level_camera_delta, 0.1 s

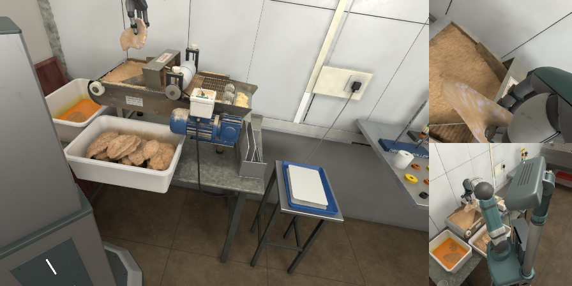R -248 218 893, 2 96 -28, 30 26 92, 7, tips 16 39 122, 20 63 125, 4 59 125. Base. Camera 1465, 7 60 79, 99 -12 0

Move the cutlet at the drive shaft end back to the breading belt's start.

R471512551501473492493t501508497i500494498m500496498 B500500500
